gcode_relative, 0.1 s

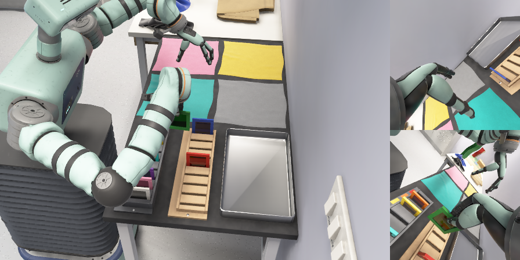R 474 -59 187, 0 -1 -100, 0 100 -1, 0, tips 13 34 104, 16 46 105, 5 46 106. L 500 137 233, 0 0 -100, -100 0 0, 81, tips 13 10 103, 18 -89 104, 3 -90 105. Base. Camera 628 -935 973, -8 71 -70, 99 11 0

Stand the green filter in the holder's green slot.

T1 G91 G1 X-13.9 Y-3.1 Z-0.1
